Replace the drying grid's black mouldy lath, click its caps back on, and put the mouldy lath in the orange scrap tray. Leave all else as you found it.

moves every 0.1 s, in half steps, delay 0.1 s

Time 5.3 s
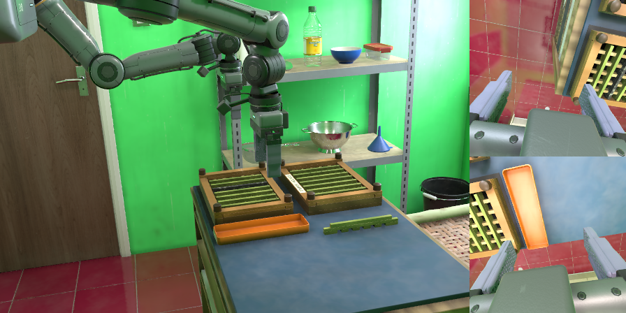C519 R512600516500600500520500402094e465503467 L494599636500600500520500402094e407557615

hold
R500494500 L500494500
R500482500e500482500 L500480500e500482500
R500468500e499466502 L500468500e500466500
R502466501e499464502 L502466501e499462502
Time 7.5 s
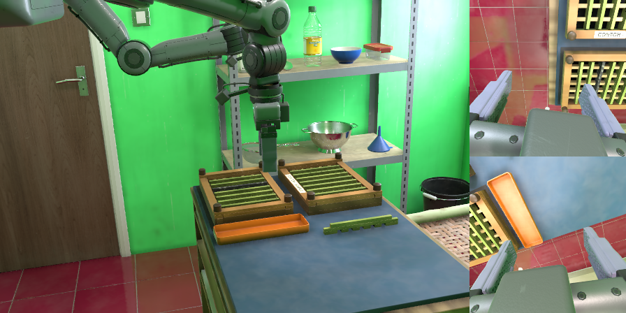C519 R512593505500600500499500400094e457496467 L518593626500600500499500400094e427550623

B525538436
B527540432
B528542428
B529544424
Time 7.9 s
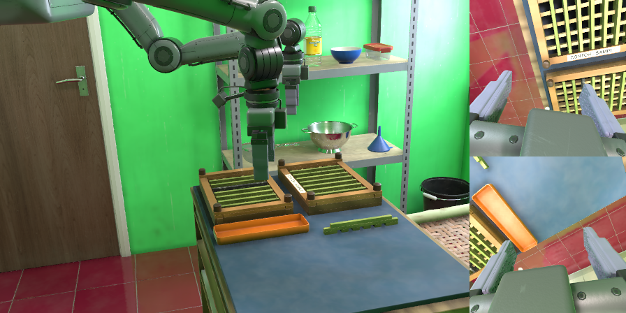C519 R509593495500600500479500402094e448496468 L540593612500600500479500402094e449550627

B530546422
B531547420
B532548418
B532549417
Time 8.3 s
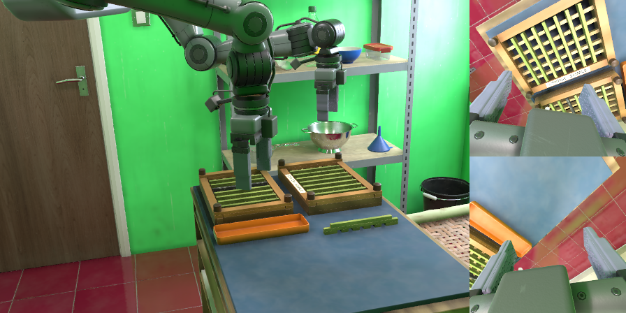C519 R503593483500600500456500410094e437496472 L561593589500600500456500410094e476550626

B532549417
B532549417
B532548418
B532548419
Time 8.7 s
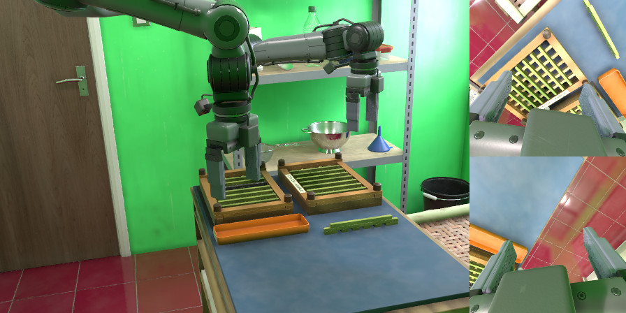C519 R494593473500600500435500424094e428496479 L577593561500600500435500424094e504550618

B531547421
B530546423
B529544425
B528542429
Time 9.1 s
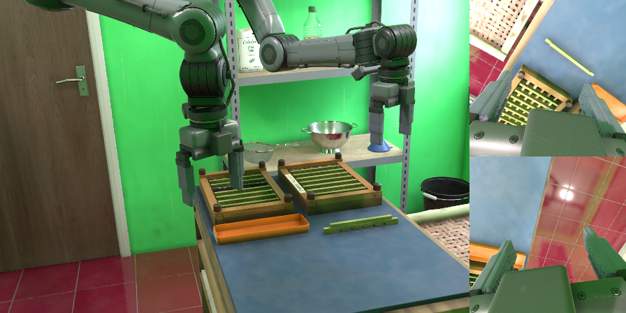C519 R483593465500600500418500442094e420496487 L585593531500600500418500442094e529550604

B526539433
B524537437
B522535442
B520532447
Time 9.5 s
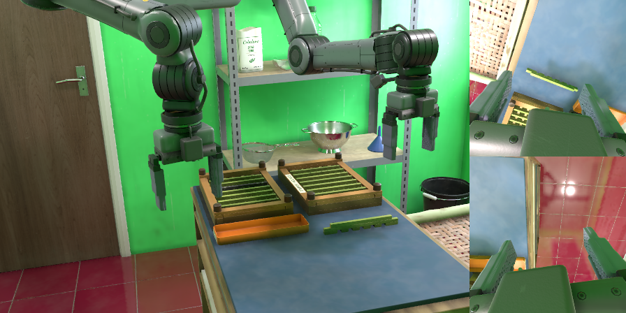C519 R473593461500600500408500460094e416496495 L586593504500600500408500460094e546550587

B517528453
B515525458
B513521464
B511518471
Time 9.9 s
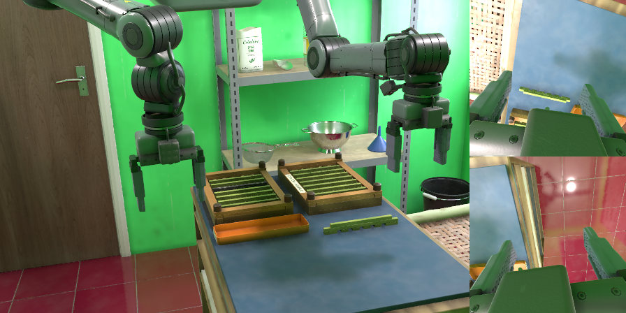C519 R466593460500600500404500473094e414496502 L584593487500600500404500473094e556550573

B508514478
B505510484
B503505490
hold
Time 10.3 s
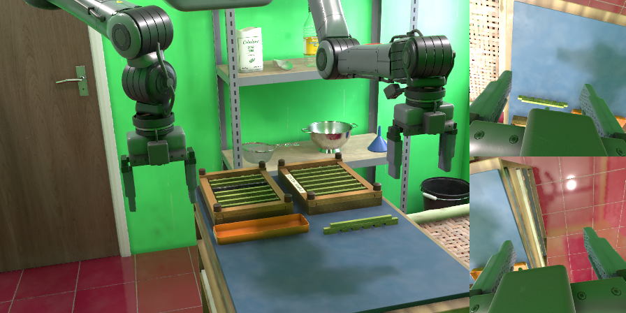C519 R463593459500600500402500480094e413496505 L582592479500600500402500479094e560550566

hold
hold
hold
hold
R501514503 L499514502
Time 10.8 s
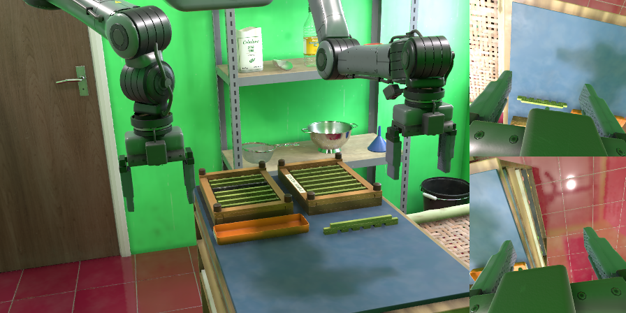C519 R462593459500600500402500480094e413496506 L581593479500600500402500480094e560550565

R502530508500498500500 L497528505500502500500
R508548527500490500500 L488544518500508500500
R515558549500482500460 L477550531500516500460
R521550575500474500460 L465546545500526500460
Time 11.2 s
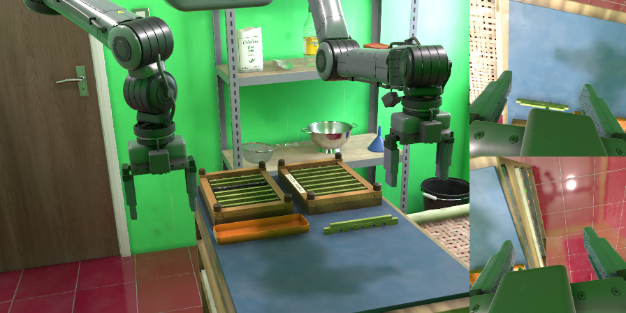C519 R463599462500600500403500477094e413500506 L580598480500600500402500482094e560552567

R528534592500468500460 L458532553500532500460
R531524598500466500500e485510508 L454522557500536500460
R531522600500464500461e490510506 L455518560500536500460
R531522598500464500500e497514505 L455516560500536500472
